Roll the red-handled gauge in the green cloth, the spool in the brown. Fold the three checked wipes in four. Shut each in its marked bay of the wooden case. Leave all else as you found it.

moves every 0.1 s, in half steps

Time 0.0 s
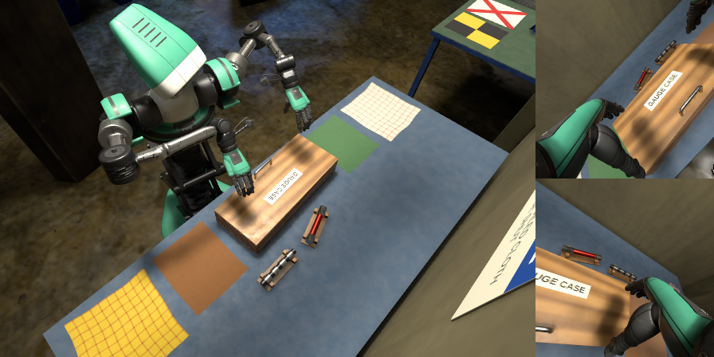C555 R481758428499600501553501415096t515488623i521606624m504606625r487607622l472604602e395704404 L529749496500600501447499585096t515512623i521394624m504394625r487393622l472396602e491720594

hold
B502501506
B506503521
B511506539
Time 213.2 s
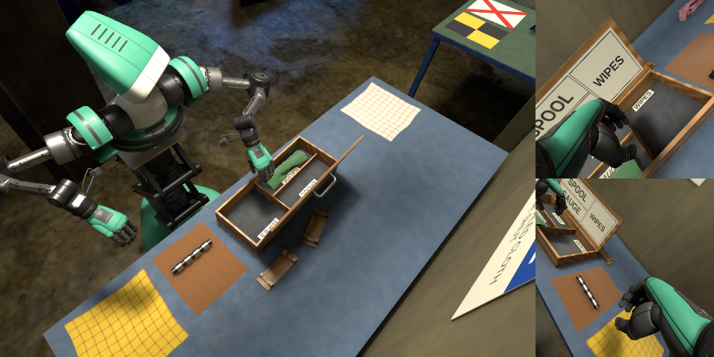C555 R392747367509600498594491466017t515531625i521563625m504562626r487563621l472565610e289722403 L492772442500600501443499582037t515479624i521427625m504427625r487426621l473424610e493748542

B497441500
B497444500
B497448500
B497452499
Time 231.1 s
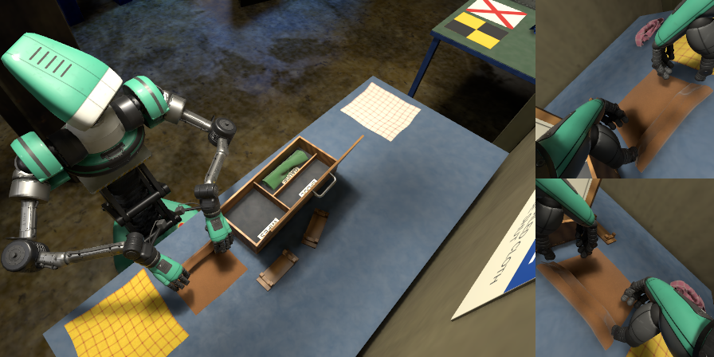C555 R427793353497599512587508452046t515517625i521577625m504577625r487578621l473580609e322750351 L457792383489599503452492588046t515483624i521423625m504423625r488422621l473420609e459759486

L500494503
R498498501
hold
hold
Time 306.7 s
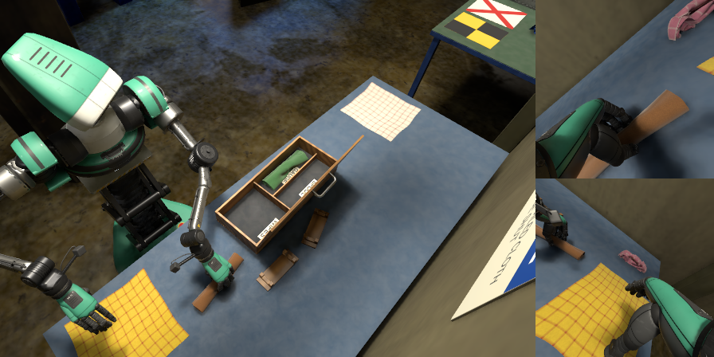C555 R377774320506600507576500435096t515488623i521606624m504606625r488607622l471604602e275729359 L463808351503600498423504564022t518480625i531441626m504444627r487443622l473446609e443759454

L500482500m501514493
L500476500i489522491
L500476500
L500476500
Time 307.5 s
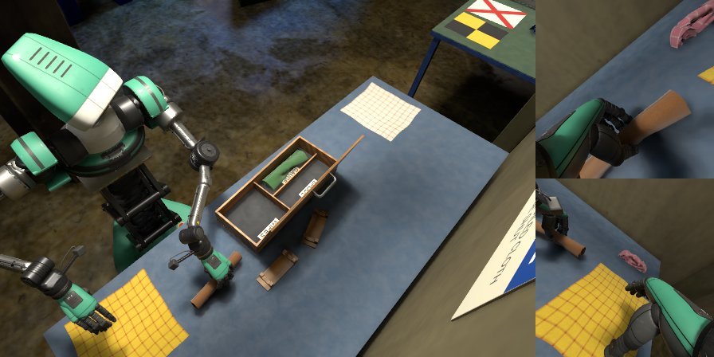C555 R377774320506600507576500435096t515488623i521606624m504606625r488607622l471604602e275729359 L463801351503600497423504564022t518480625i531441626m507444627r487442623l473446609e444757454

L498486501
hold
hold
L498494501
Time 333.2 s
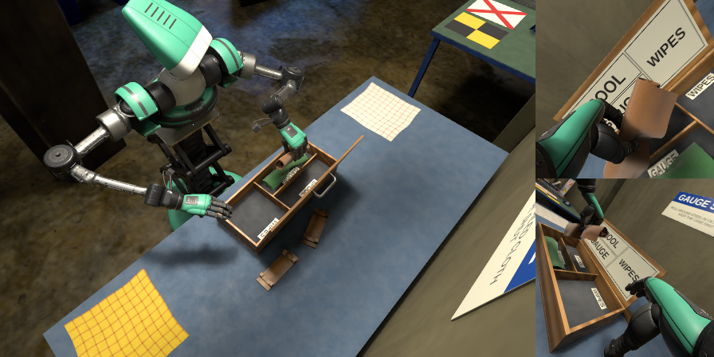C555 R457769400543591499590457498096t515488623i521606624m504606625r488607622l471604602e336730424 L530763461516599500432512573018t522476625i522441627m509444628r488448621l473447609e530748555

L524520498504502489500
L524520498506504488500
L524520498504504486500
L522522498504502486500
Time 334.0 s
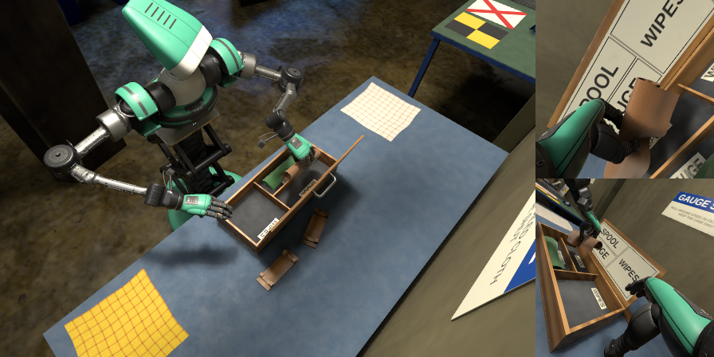C555 R457769400543591499590457498096t515488623i521606624m504606625r488607622l471604602e336730424 L540775460533594505438517577018t522476625i522441627m509444628r488448621l473447609e529750557

L515528493506502488500
L512530493506502488500
L511530494506502488500
L511528491504502486500
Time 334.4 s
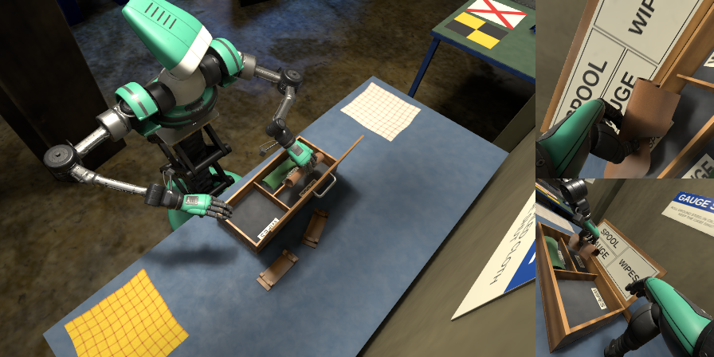C555 R457769400543591499590457498096t515488623i521606624m504606625r488607622l471604602e336730424 L544782458541591509441519578018t522476625i522441627m509444628r488448621l473447609e528753556

L511528491504504486500
L509526492506504488500
L509522495505502491500
L505514496
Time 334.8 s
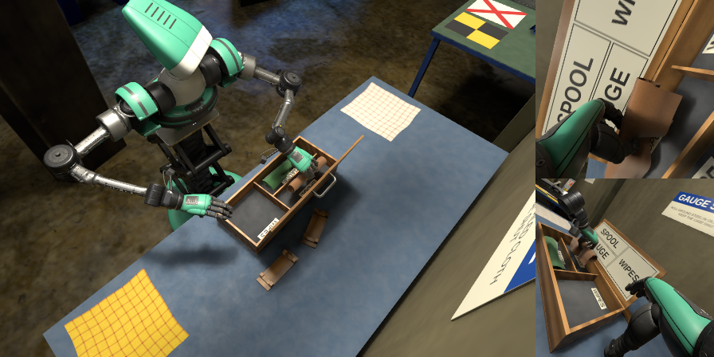C555 R457769400543591499590457498096t515488623i521606624m504606625r488607622l471604602e336730424 L547788457548587511444521580018t523475625i522441627m509444628r488448621l473447609e527755555

L502506499502500496500
L499498498
L497496500
hold
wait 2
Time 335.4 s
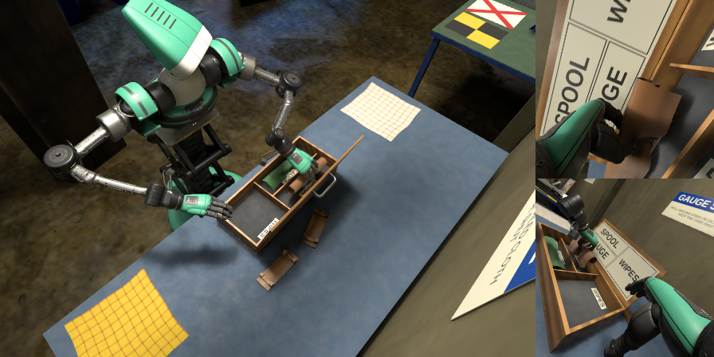C555 R457769400543591499590457498096t515488623i521606624m504606625r488607622l471604602e336730424 L547789457549587511444521580018t523475625i522441627m509445628r488448621l473447609e527755554

hold
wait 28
L498498501e503494500
L498504501e501496502
L500506500
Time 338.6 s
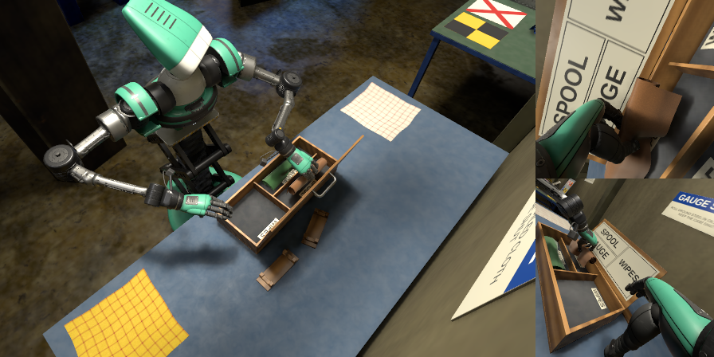C555 R457769400543590499590457498096t515488623i521606624m504606625r488607622l471604602e336730424 L547790457549586511444521580018t523475625i522441627m509445628r488448621l473447609e527755554

L499506498
L497506500
L497506500
L498506501
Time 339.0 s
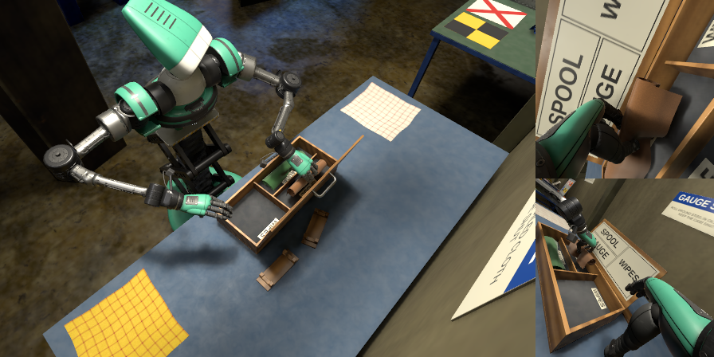C555 R457769400543591499590457498096t515488623i521606624m504606625r488607622l471604602e336730424 L547792456549587511444521580018t523475625i522441627m509445628r488448621l473447609e527756554

L500506500
L498506501
L497506500
L497506500
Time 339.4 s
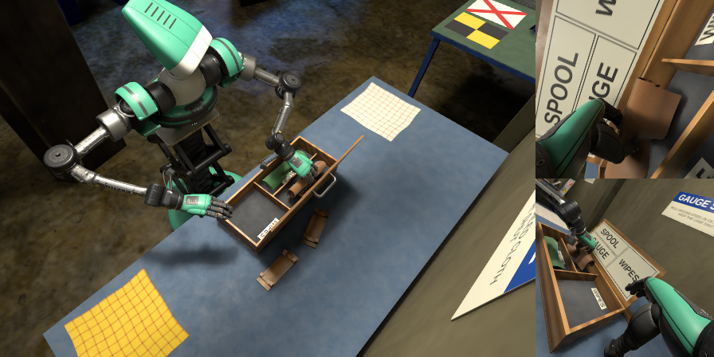C555 R457769400543591499590457498096t515488623i521606624m504606625r488607622l471604602e336730424 L547795456549587511444521580018t523475625i522441627m509445628r488448621l473447609e526757554

L498506501
L498506501
L497506503
L495504504
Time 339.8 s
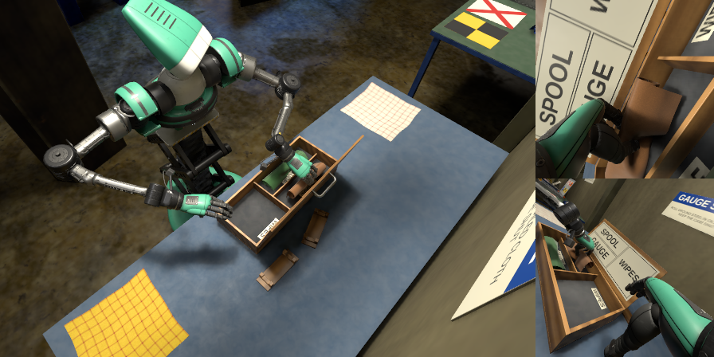C555 R457769400543591499590457498096t515488623i521606624m504606625r488607622l471604602e336730424 L547797456549587511444521580018t523475625i522441627m509445628r488448621l473447609e526758554

L494504505
L492502506
L491502508
L491502508
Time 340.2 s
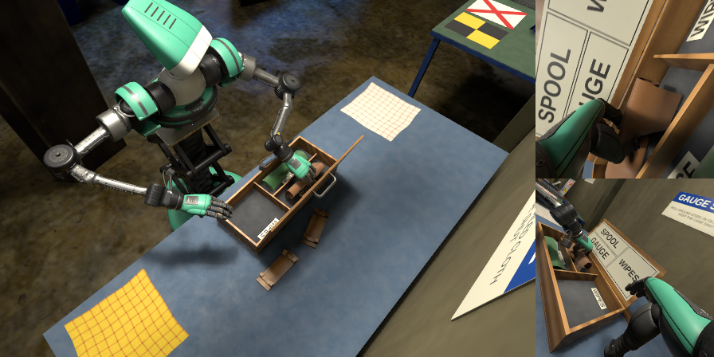C555 R457769400543591499590457498096t515488623i521606624m504606625r488607622l471604602e336730424 L546799458549587511444521580018t523475625i522441627m509445628r488448621l473447609e526758555

L492502506
L494502505
L494504505
L495506504
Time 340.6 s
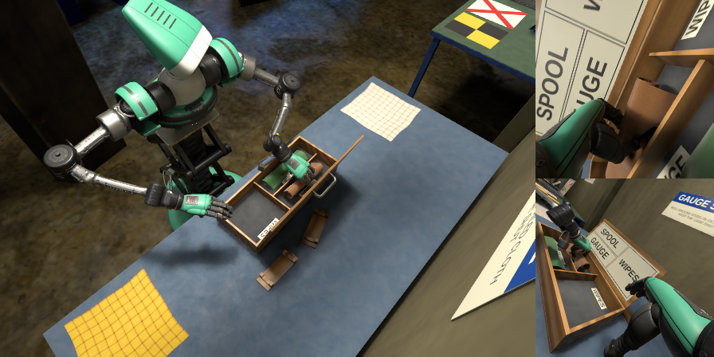C555 R457769400543591499590457498096t515488623i521606624m504606625r488607622l471604602e336730424 L545800459549586511444521580018t523475625i522441627m509445628r488448621l473447609e526759556

L497506503
L498506501
L497506500
hold
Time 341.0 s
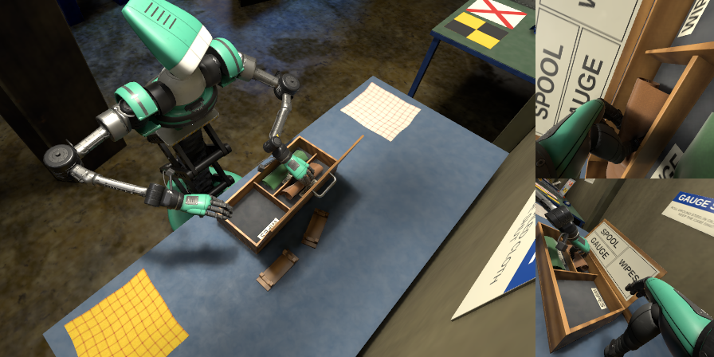C555 R457769400543591499590457498096t515488623i521606624m504606625r488607622l471604602e336730424 L545803459549587511444521580018t523475625i522441627m509445628r488448621l473447609e525760556

hold
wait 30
L500496500
L500498500
L498500501501500502500
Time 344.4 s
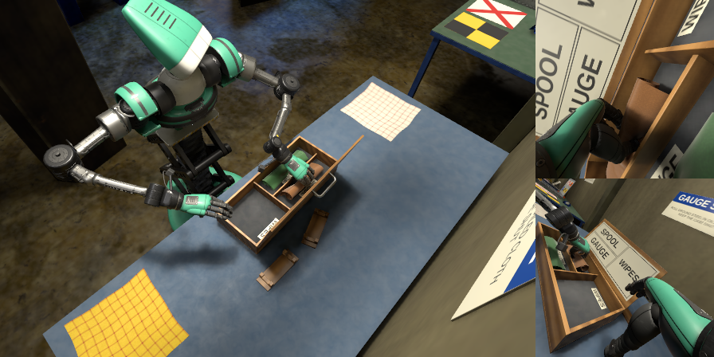C555 R457769400543591499590457498096t515488623i521606624m504606625r488607622l471604602e336730424 L545803459549587511444521580018t523475625i522441627m509445628r488448621l473447609e525760556

L497502500503498503500
L499502498
L499502498503498500500
L498502501
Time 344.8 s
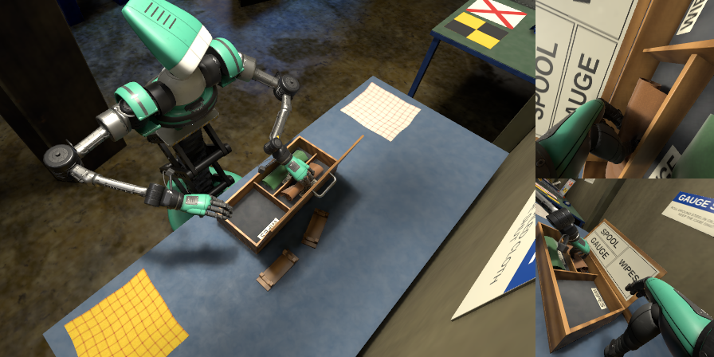C555 R457769400543590499590457498096t515488623i521606624m504606625r488607622l471604602e336730424 L545804458548587513443520580018t523475625i522441627m509445628r487447621l473447609e525761555

L498494501500500500500
hold
hold
L498494501500500500500
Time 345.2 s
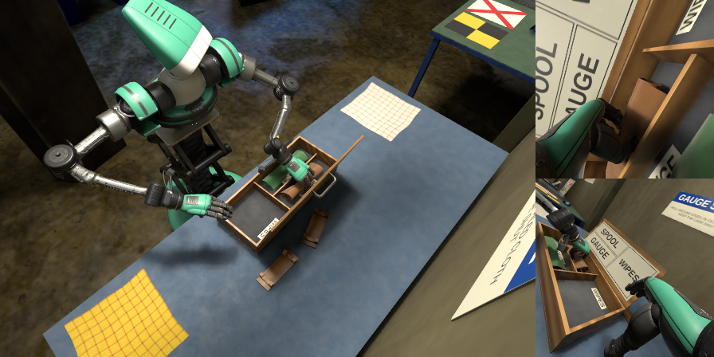C555 R457769400543591499590457498096t515488623i521606624m504606625r488607622l471604602e336730424 L545804459548587513443519580018t523475625i522441627m509445628r487447621l473447609e525761555

hold
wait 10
L500492500
L500490500
L499482498499500498500
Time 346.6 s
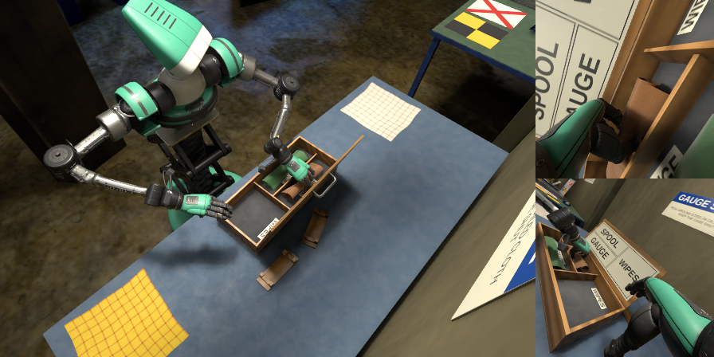C555 R457769400543591499590457498096t515488623i521606624m504606625r488607622l471604602e336730424 L545803459548587513443519580018t523475625i522441627m509445628r488448621l473447609e525760556

L499476498499500496500
L500470497498500494500
L502470496497500493500
L502468496497500493500
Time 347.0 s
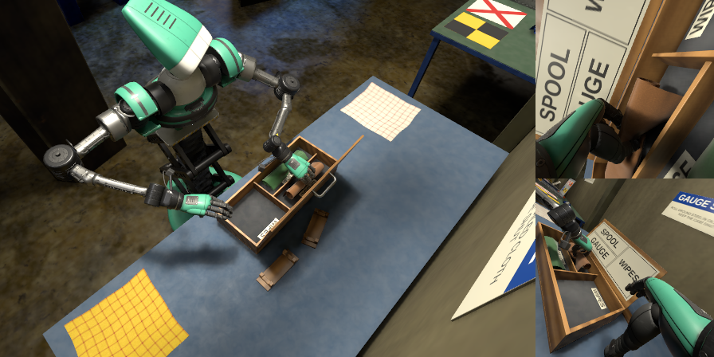C555 R457769400543591499590457498096t515488623i521606624m504606625r488607622l471604602e336730424 L546798458551585511444524579017t523475625i522441627m509445628r488448621l473447609e525760555

L503468495495500491500
L503472495491500489500
L505476493490500488500
L505480493489500486500
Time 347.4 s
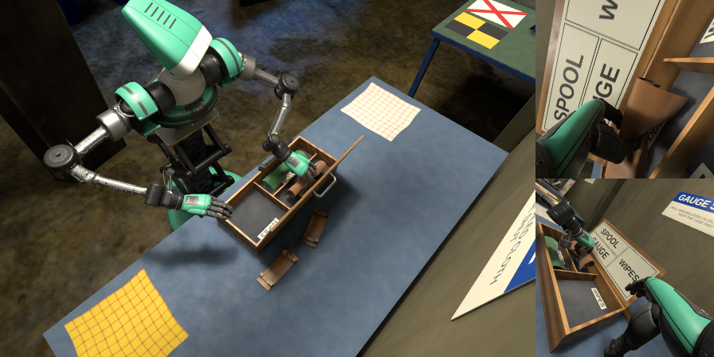C555 R457769400543591499590457498096t515488623i521606624m504606625r488607622l471604602e336730424 L547794456558581506446532578017t523475625i522441627m509445628r488448621l473447609e525759556

L505478493489500486500
L503482495489500486500
L503484495490500488500
L502488496494500492500
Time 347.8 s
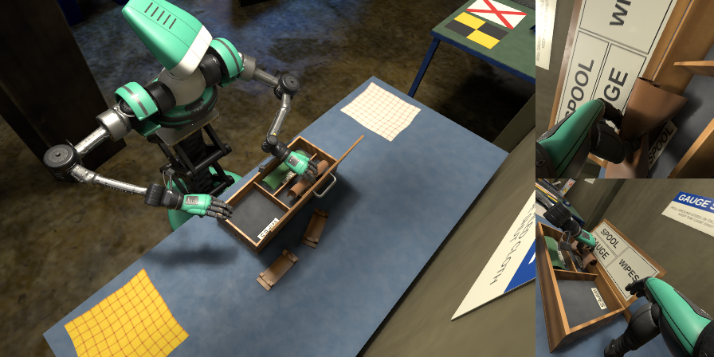C555 R457769400543591499590457498096t515488623i521606624m504606625r488607622l471604602e336730424 L549791455565576500449543575017t523475625i522441627m509445628r488448621l473447609e525760556

L500490497496500495500
hold
hold
L498494501
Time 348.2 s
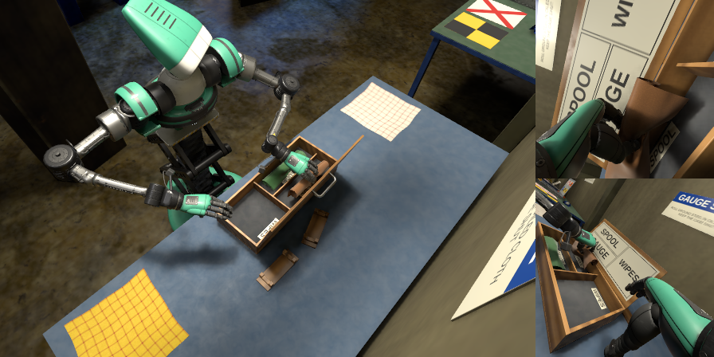C555 R457769400543591499590457498096t515488623i521606624m504606625r488607622l471604602e336730424 L549790454566575499450545574017t523475625i522441627m509445628r488448621l473447609e525760556

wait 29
L498496501
L498500501
L498506501
L497508500
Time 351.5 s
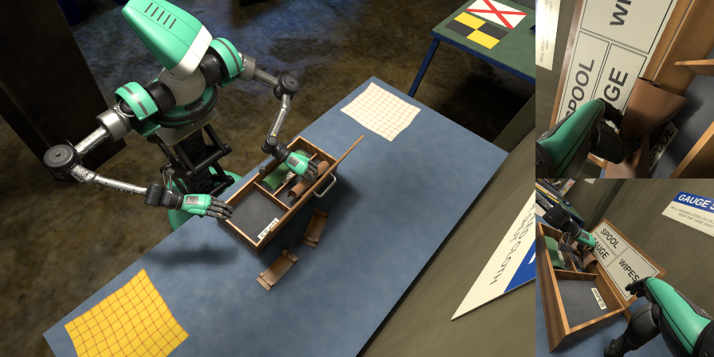C555 R457769400543591499590457498096t515488623i521606624m504606625r488607622l471604602e336730424 L549792454566575499450545574017t523475625i522441627m509445628r488448621l473447609e525760556

L497506500
L497506500
L498506501
L498508501
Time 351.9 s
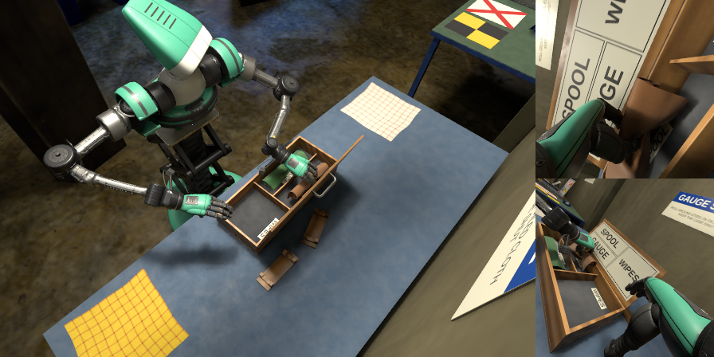C555 R457769400543591499590457498096t515488623i521606624m504606625r488607622l471604602e336730424 L549794454566575499450545574017t523475625i522441627m509445628r488448621l473447609e524761556

L498506501e500498500
L497508500e502498499
L497506500e500498500
L497508503e500502500
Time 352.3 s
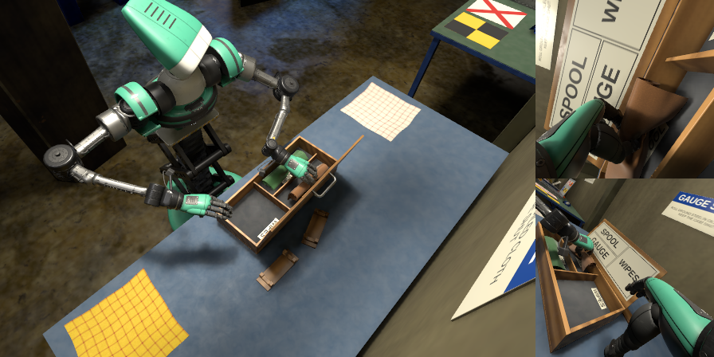C555 R457769401543590499590457498096t515488623i521606624m504606625r488607622l471604602e336730424 L549796454566575499450545574017t523475625i522441627m508445628r488448620l473447609e524761556

L500494500
hold
hold
hold
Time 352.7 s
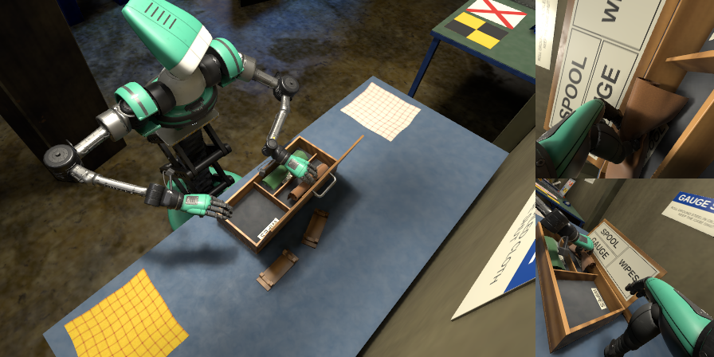C555 R457769400543590499590457498096t515488623i521606624m504606625r488607622l471604602e336730424 L549796454566575499450545574017t523475625i521441627m509445627r488448620l473447609e524761556

hold
hold
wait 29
L498500501
L497502503499502498500
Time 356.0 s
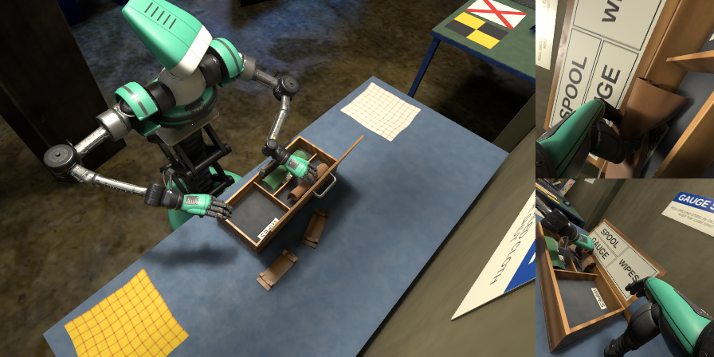C555 R457769400543590499590457498096t515488623i521606624m504606625r488607622l471604602e336730424 L549796454566575499450545574017t523475625i521441627m509445628r488448620l473447609e524761556

L494506505
L492506506
L492502506503500503500
L492500506504500505500
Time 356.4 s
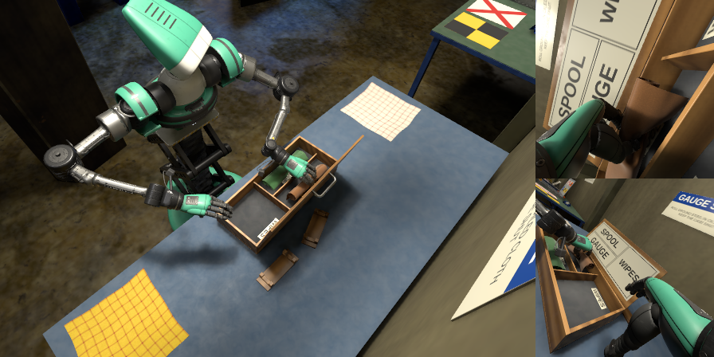C555 R457769400542591499591458498096t515488623i521606624m504606625r488607622l471604602e336730424 L548798455566575498450545574017t523475625i521441627m509445628r488448620l473447609e524762557

L492500506505500506500
L491500508505500506500
L492498509507500505500
L491500508507500505500
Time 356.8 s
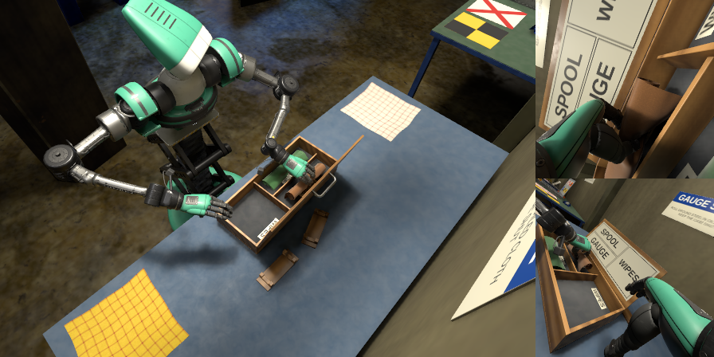C555 R457769400543591499590457498096t515488623i521606624m504606625r488607622l471604602e336730424 L547799457562578501449540576017t524475625i521441627m509445628r488448620l473447609e524762558

L492498506505500506500
L492500506505500506500
L494500505507500505500
L494500505508500507500
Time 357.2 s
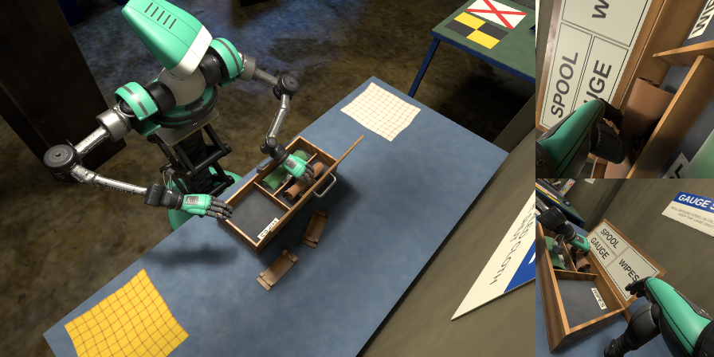C555 R457769400543591499590457498096t515488623i521606624m504606625r488607622l471604602e336730424 L546800458559580504447535577017t524475625i521441627m509445628r488448620l473447609e524762558

L495500504506500508500
L497502503506500508500
L497502503508500509500
L496502501509500508500
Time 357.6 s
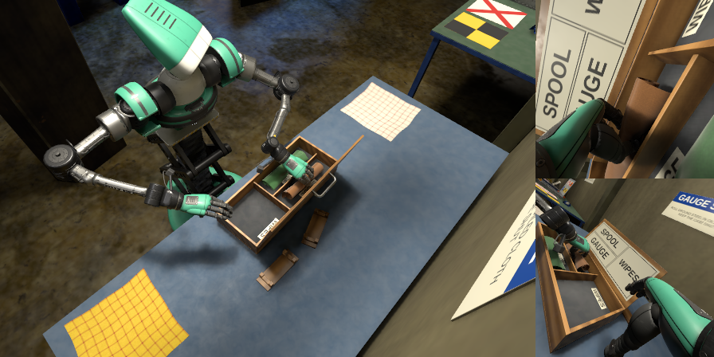C555 R457769400543591499590457498096t515488623i521606624m504606625r488607622l471604602e336730424 L545801458554584508445528579017t524475625i521441627m509445628r488448620l473447609e525761557

L497502500508500507500
L499504498506500508500
L502504499506500508500
L500506500506500508500
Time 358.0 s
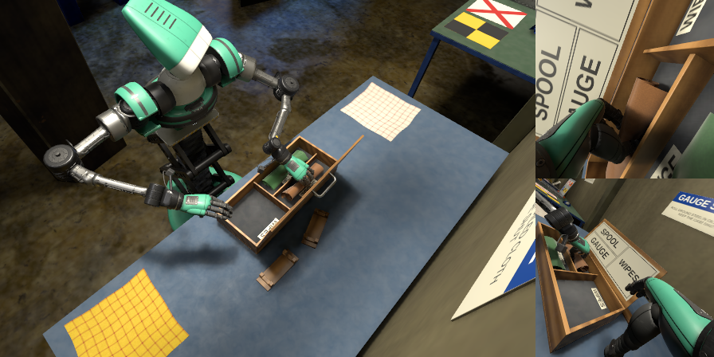C555 R457769400543591499590457498096t515488623i521606624m504606625r488607622l471604602e336730424 L545803458550586512444521580017t524475625i521441627m509445628r488448620l473447609e525761556

L499502498
hold
hold
hold
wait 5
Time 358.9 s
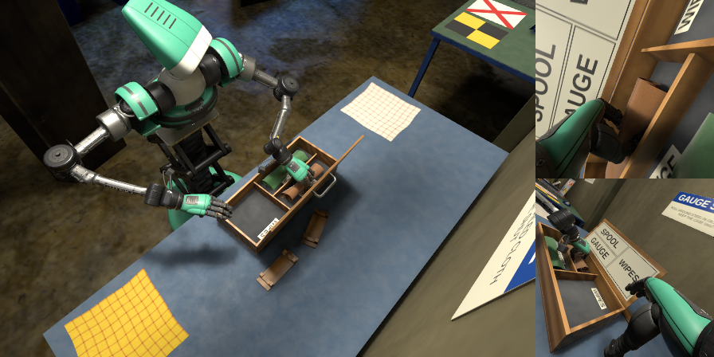C555 R457769401543590499590457498096t515488623i521606624m504606625r488607622l471604602e336730424 L545804458548587514444519581017t523475625i521441627m509445628r488448620l473447609e525761555

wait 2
L498496501t500458482i498523490
L500498503499500498500t499463486i498520492m496512494r500499500l500497501
Lt495481495i499504497m496499497r500490501l499490501
L498496501497500497500t492499499i500488500m497486498r500483501l499481501
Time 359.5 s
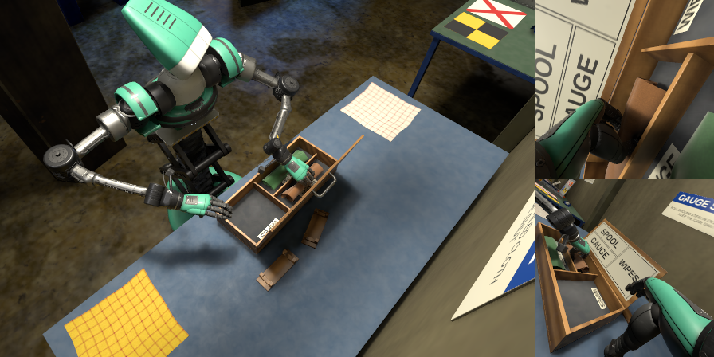C555 R457769401543590499590457498096t515488623i521606624m504606625r488607622l471604602e336730424 L545804459548586513444519580018t523474625i520439626m504443627r487443621l472441609e525761555

L500494500t492505500i501486500m499486499r500486501l500486500
L500492500497500497500t491506499i501489498m499484498r500489500l500491500
L498494501t494505499i500494498m500492499r500493500l501494499
L497498503499500498500t498502500i500499499m500497499
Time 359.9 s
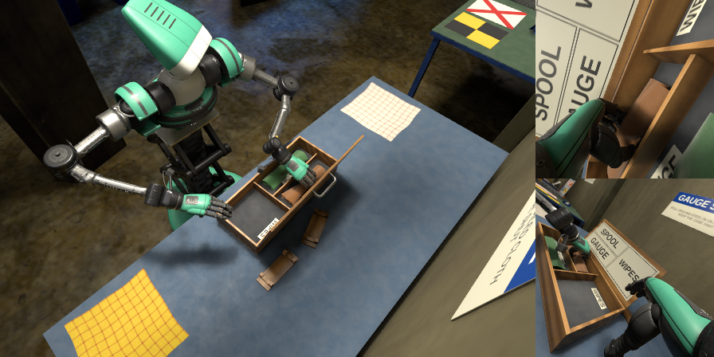C555 R457769401543590499590457498096t515488623i521606624m504606625r488607622l471604602e336730424 L545803458550586512444521580038t513479624i521425625m504427625r487428621l473427609e525761556

Lt501500500i500502500r500498500
Ll500499500
hold
hold
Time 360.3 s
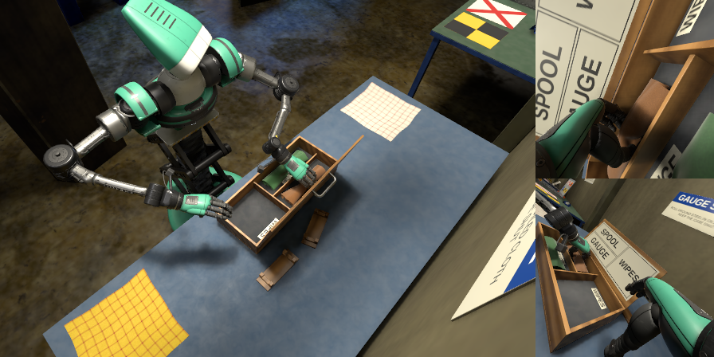C555 R457769401543590499590457498096t515488623i521606624m504606625r488607622l471604602e336730424 L545803459550586512444522580037t515479624i521427625m504427625r487427621l473425609e525761556

hold
Li500502500
L501500502
hold
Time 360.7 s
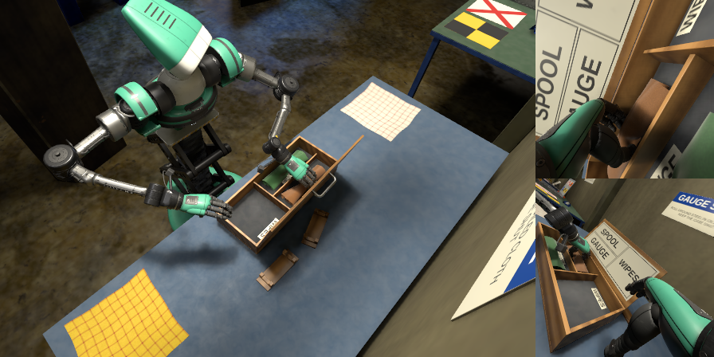C555 R457769401543590499590457498096t515488623i521606624m504606625r488607622l471604602e336730424 L545803459550586512444522580037t515479624i521427625m504427625r487427621l473425609e525761556

hold
L500500500i500502500
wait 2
L498496501
L497490500
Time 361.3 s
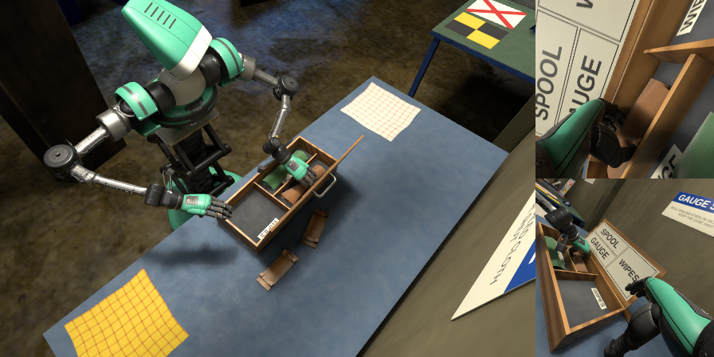C555 R457769401543590499590457498096t515488623i521606624m504606625r488607622l471604602e336730424 L545803459550586512444522580036t515479624i521428625m504427625r487427621l473425609e525761556

L497480500i500502500
L496470498i500501500
L496462501500500503500i500499500e507482499
L494456505498498507500e509478505
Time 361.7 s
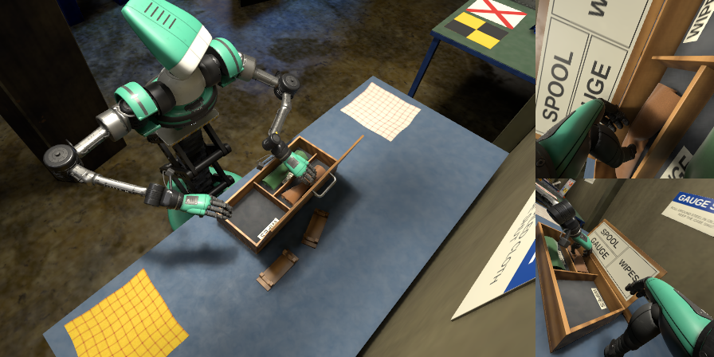C555 R457769400543590499590457498096t515488623i521606624m504606625r488607622l471604602e336730424 L544796459549586511444521580036t515479624i521429625m504427625r487427621l473425609e525759556

L496454511495498517500
L499456514493498523500
L502456519492496525500
L502456522492496525500
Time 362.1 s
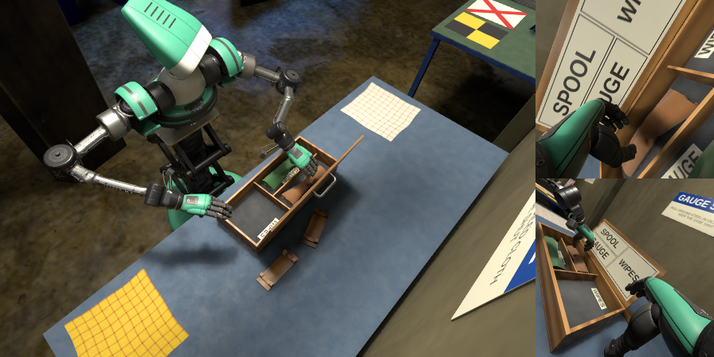C555 R457769401543590499590457498096t515488623i521606624m504606625r488607622l471604602e336730424 L543788462535593508439517578036t515479624i521428625m504427625r487427621l473425609e527755560

L505460522496498527500
L509464521500498528500
L512466521501500527500
L516466523503500526500
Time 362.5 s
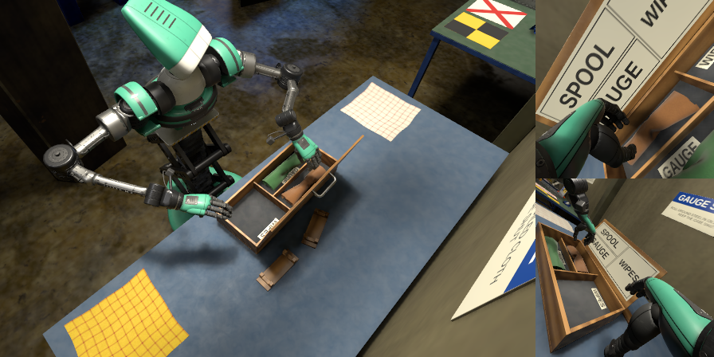C555 R457769401543590499590457498096t515488623i521606624m504606625r488607622l471604602e336730424 L544780466517598507437505577036t515479624i521428625m504427625r487427621l473425609e528752564

L516466523504500527500
L516466523504500527500
L515470521503500526500
L514474520502500522500
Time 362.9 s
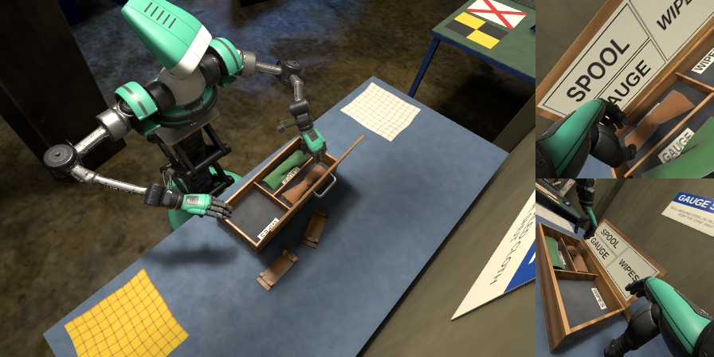C555 R457769401543590499590457498096t515488623i521606624m504606625r488607622l471604602e336730424 L547774471499600510437492577036t515479624i521428625m504427625r487427621l473425609e529748566

L510480515501500517500
L506486511502500512500
hold
hold
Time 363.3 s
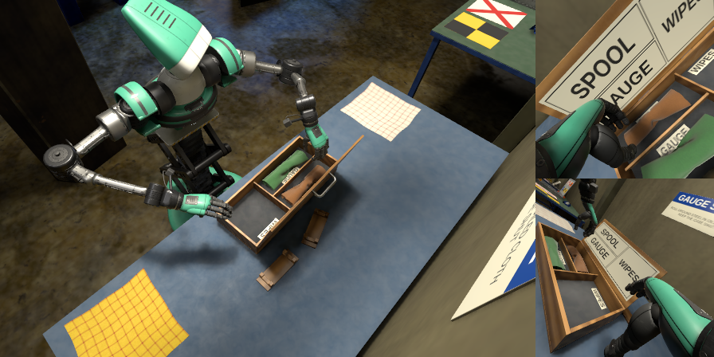C555 R457769401543590499590457498096t515488623i521606624m504606625r488607622l471604602e336730424 L547772473492599510438487577036t515479624i521428625m504427625r487427621l473425609e529747567

L500498500
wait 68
B500504500
B500508500
B500514500
